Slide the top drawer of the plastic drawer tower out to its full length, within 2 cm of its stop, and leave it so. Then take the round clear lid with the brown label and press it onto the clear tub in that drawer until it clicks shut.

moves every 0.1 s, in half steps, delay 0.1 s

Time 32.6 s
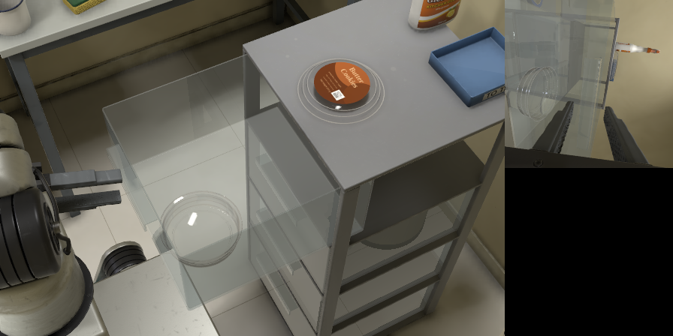C554 R439766433595518525517402504053e392674448

R505408535500500500510
R536418545499500504500
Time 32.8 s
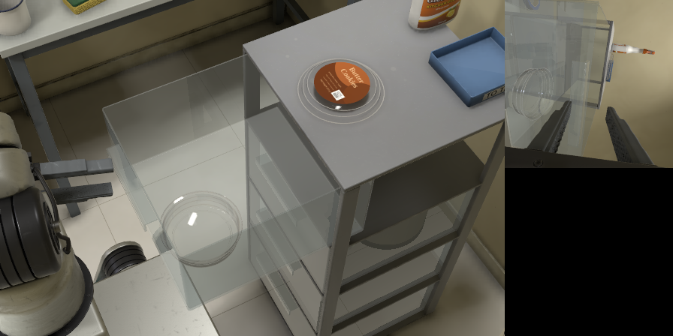C554 R437759434595518525517402504058e391666445

R566442555498500506510
R589466563498500508500
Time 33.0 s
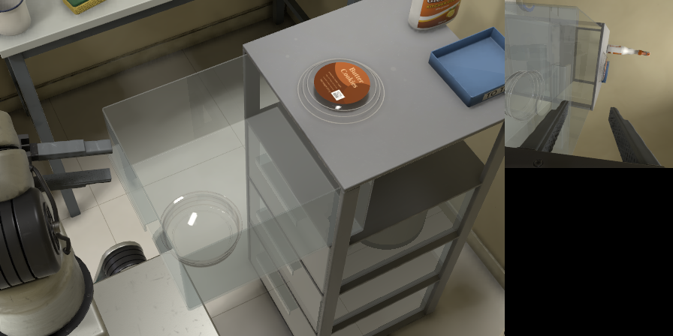C554 R439752438595519525518402505068e394656442

R604484568497498510511
R614494571497498510500
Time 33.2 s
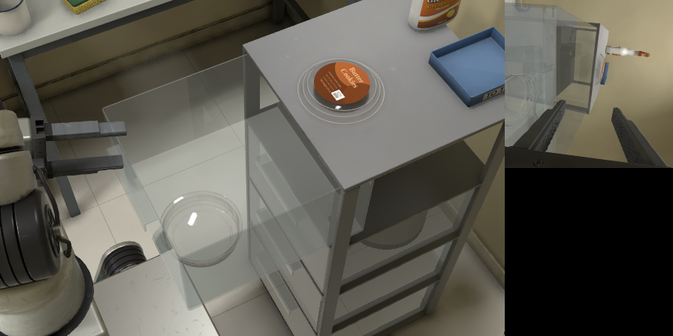C554 R445748443595521525521402505078e401649440

R616500570496498511511
R617506568496498511500
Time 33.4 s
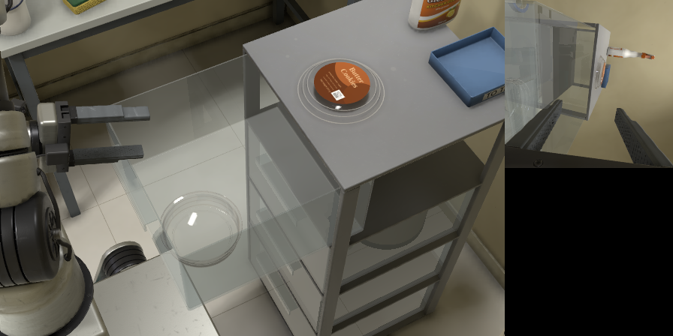C554 R455747449594524525523403506089e409645438

R616512563498496512500
R618520557498496512500
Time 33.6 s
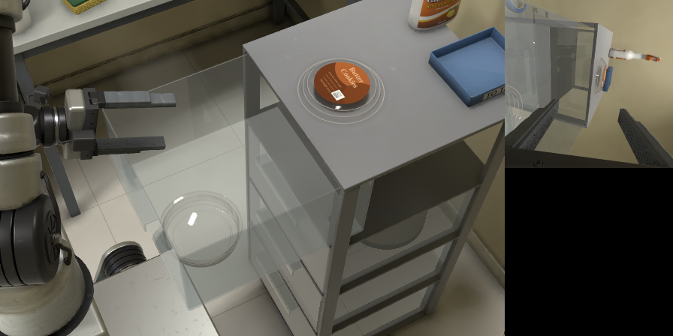C554 R465748455593527524526404508100e417642437

R619530554498496514500
R620538550496496513500
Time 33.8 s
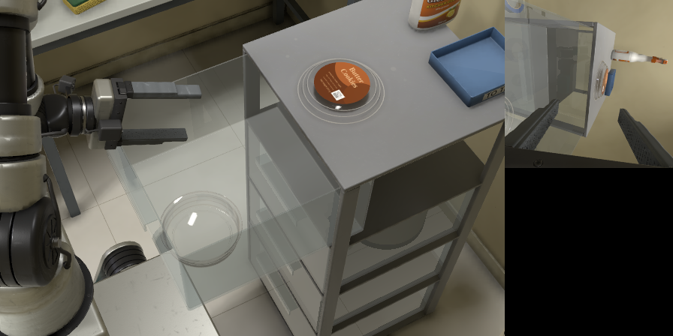C554 R474749460592531525529405508100e423641436

R622542546496496513500
R620546544496498513500
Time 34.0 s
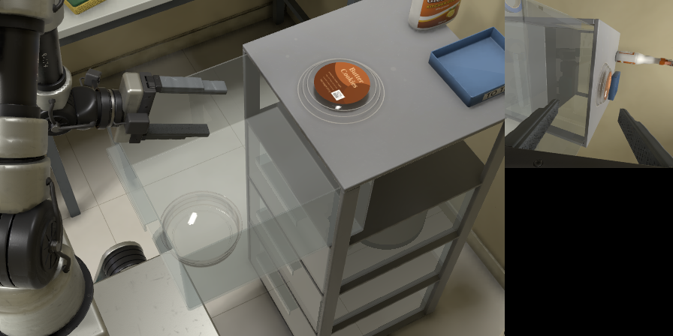C554 R485752464590534525533406510100e430640435

R610544538498498512500
R591538532499498510500
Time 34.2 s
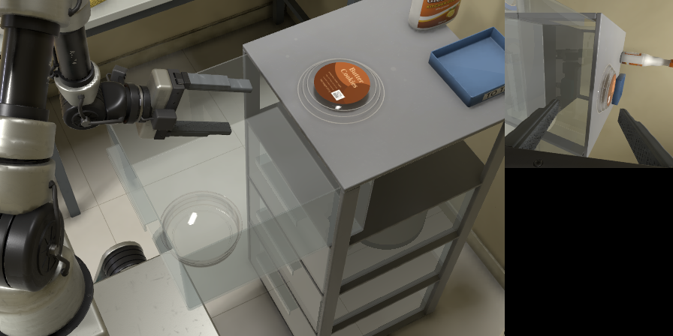C554 R495755467589538525536407511100e436642435

R562526522
R534516513
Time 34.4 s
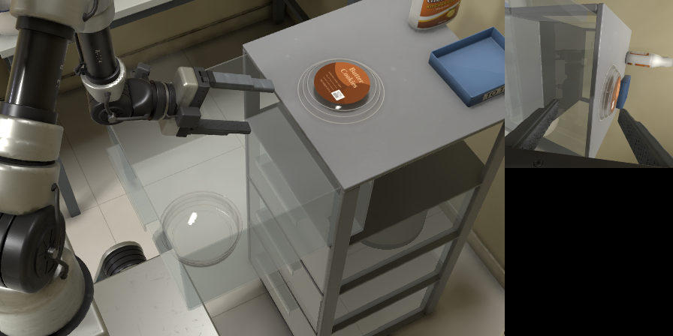C554 R504759470588541525539409512100e441644435

R513506504499498502500
hold
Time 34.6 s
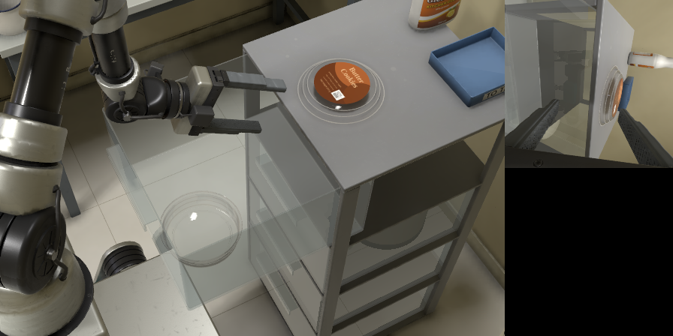C554 R507760472587542525540409512100e444645436

R500500500
hold
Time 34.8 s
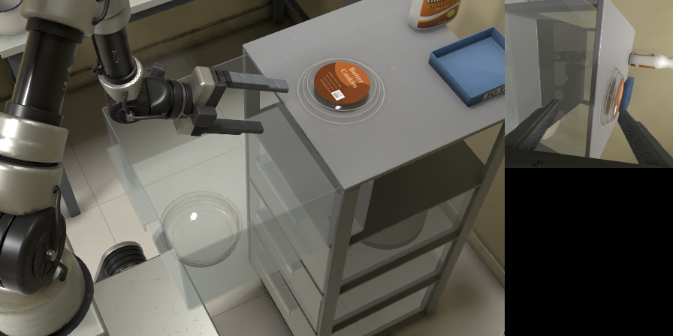C554 R508761472587542526540409512100e444644435

hold
hold
R513502504
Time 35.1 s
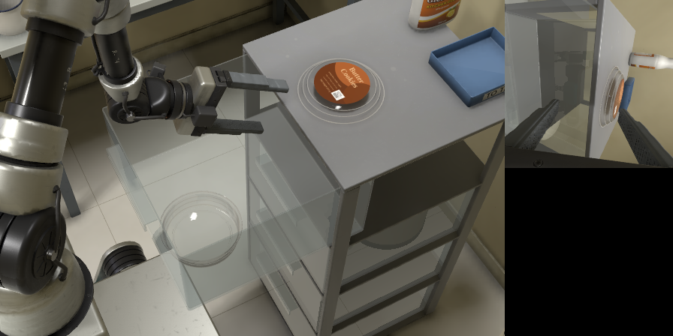C554 R508761472587542526540409512100e444644435

R529504509
R550506514
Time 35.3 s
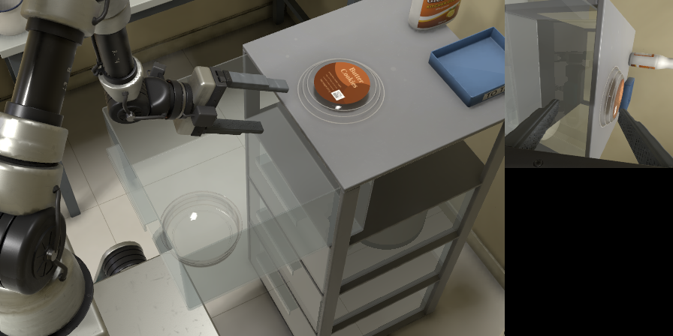C554 R508761472587542526540409512100e444645435

R565508519
R577510523
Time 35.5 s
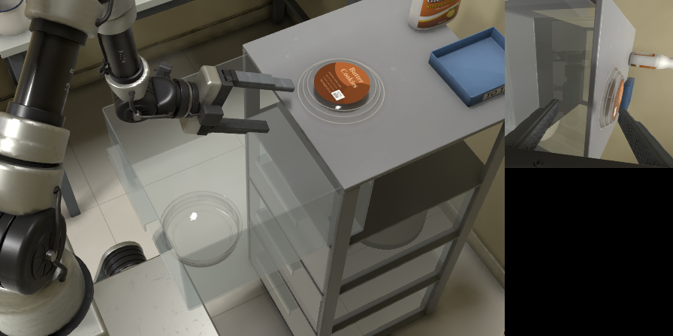C554 R512761473587542526540409512100e446645435

R580512524
R579512524
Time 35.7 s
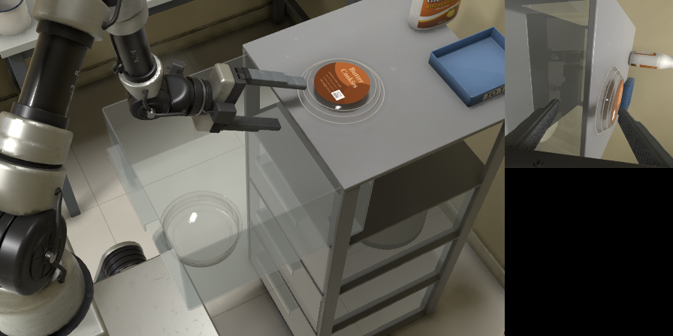C554 R518762475587542526540409512100e449647435

R573512522
R556514516
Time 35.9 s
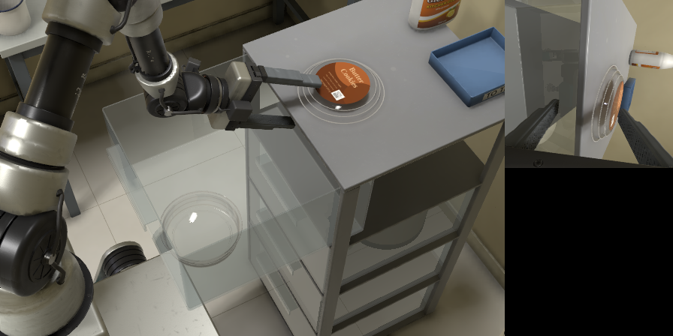C554 R525763477587542526540409512100e452649435

R537516510
R515516505
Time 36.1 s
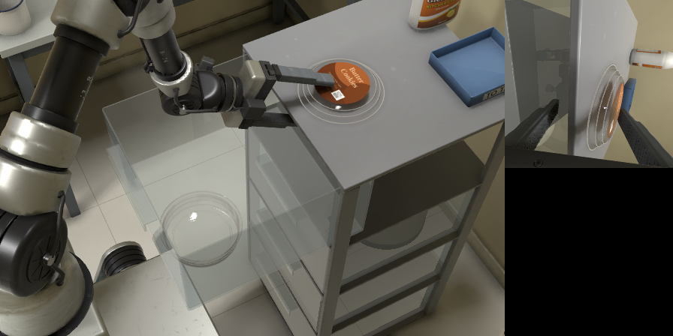C554 R530764478587542526540409512100e455651436

R500514500
R484508497
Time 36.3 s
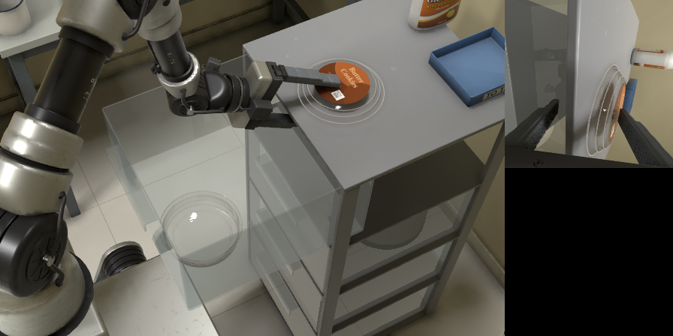C554 R532766479587542526540409512100e456652436

R469506492
R458504488
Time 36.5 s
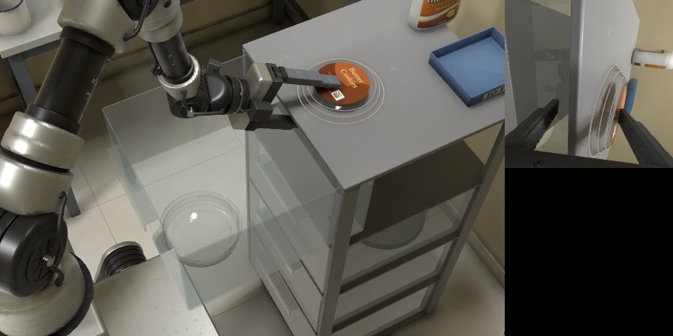C554 R532766479587542526540409512101e456653436

R450504486
R448502485
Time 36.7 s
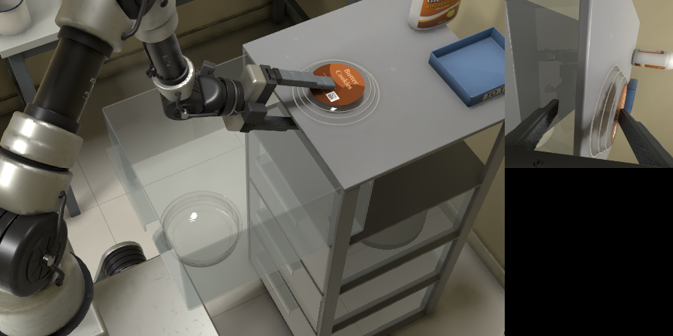C554 R529766478587542526540409512101e455653437

R449502483
R448502485
